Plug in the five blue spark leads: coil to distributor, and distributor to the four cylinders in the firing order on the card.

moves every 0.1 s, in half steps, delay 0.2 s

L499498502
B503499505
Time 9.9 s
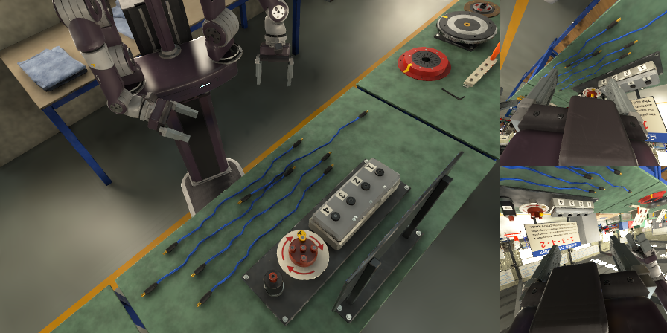C554 R440689430588545488515497599094e384595451 L507685472492594467599503485094e474577510

R499498502 B512496518
L500500497 B524493534
B536491550
B543489560
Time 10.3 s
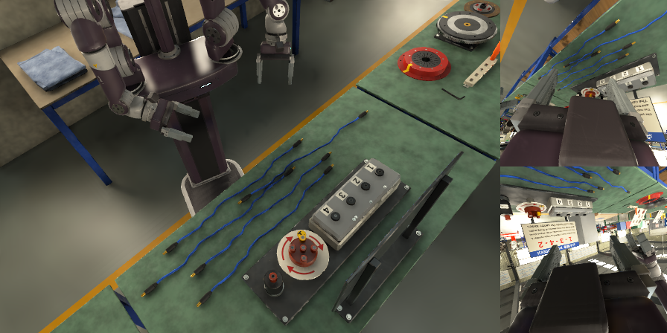C554 R443688429589545491511498599094e386595448 L509685473493594466599503489094e474577509

B548488567
B548488567
B545489563
B537491553
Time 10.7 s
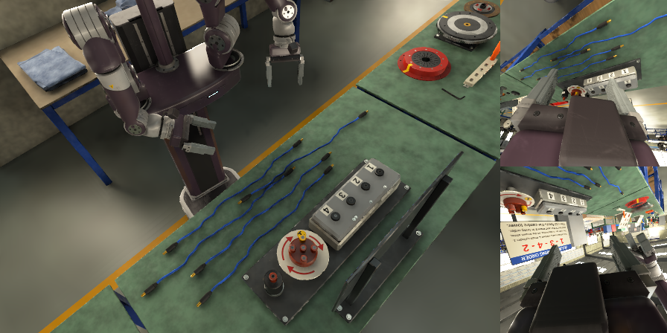C554 R464689413589545510491497600094e405595421 L519685469500594466600503509094e478577499

B527493539
B515496522
hold
hold
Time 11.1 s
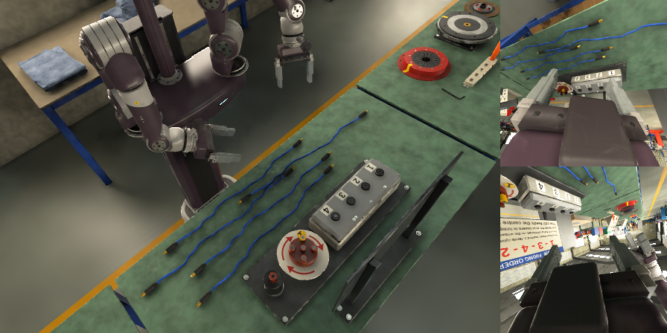C554 R478689407587545520479497598094e417595409 L526685470504594466598503521094e481577495

hold
hold
hold
hold
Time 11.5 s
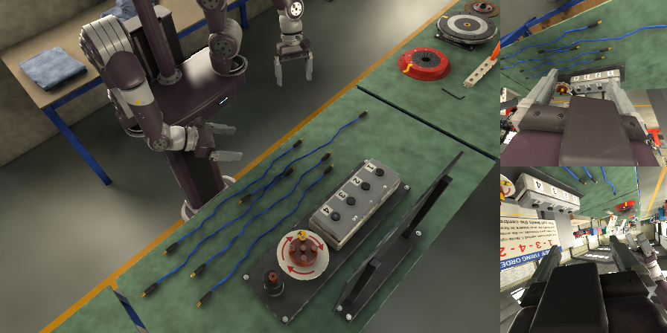C554 R477688409587545520479497598094e418595409 L525685472504594466598503521094e481577495

hold
hold
hold
R498502501504504507500 L508504505505516497500
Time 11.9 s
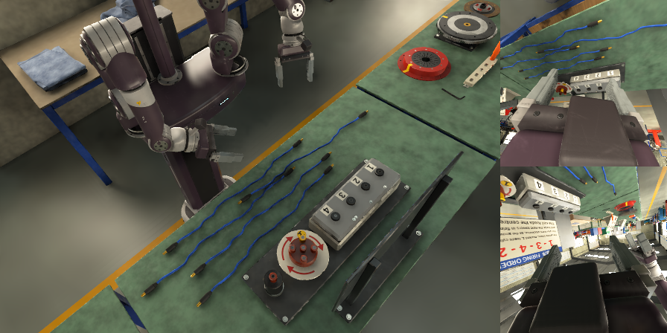C554 R478689408587545520479497598094e418595408 L526685471504594466598503521094e481577495

R499508498510510515500e507486503 L522510507511534495500e515500497
R501514497514516522500e514480503 L534514512516550492500e545512492
R501516497519518526500 L541518516519562492500e555512488
R499516498520520527500 L544520517521566491500e560514485
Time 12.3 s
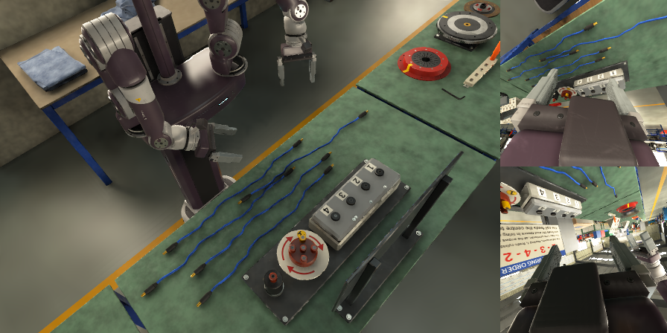C554 R477690408584551518484491598094e418594409 L528686472502596470600500505094e484578494

R499518498517522527500 L544520517521566491500e552518485
R499518498517524527500 L544520517522566493500e550518482
R497520499517526527500e505492508 L544520519522566493500e549518480
R496520498516528525500 L545522518523566495500
